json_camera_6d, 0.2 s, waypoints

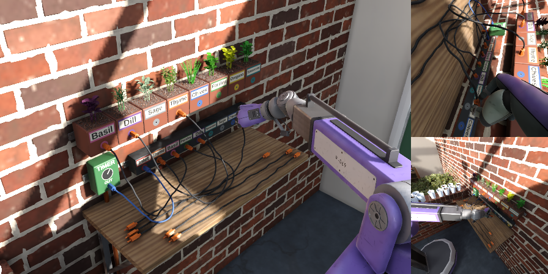R 134 -43 1447, -14 15 98, -98 15 -16, 0, tips 18 38 122, 16 60 122, 7 33 70, -8 28 64, -17 31 57. Base. Camera 878, 0 -85 -53
{"arm": {"position": [0.134, -0.043, 1.447], "rotation": [0.169, 0.977, -0.131, -0.976, 0.147, -0.162], "gripper": 0.000, "thumb": [0.018, 0.038, 0.122], "index": [0.016, 0.060, 0.122], "middle": [0.007, 0.033, 0.070], "ring": [-0.008, 0.028, 0.064], "little": [-0.017, 0.031, 0.057]}, "base": [0.000, 0.000, 0.000]}

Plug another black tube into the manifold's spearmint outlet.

{"arm": {"position": [0.113, -0.015, 1.456], "rotation": [0.325, 0.940, -0.102, -0.885, 0.264, -0.385], "gripper": 0.000, "thumb": [0.022, 0.069, 0.105], "index": [0.022, 0.029, 0.108], "middle": [0.007, 0.033, 0.069], "ring": [-0.008, 0.029, 0.063], "little": [-0.016, 0.031, 0.057]}, "base": [0.000, 0.000, 0.000]}
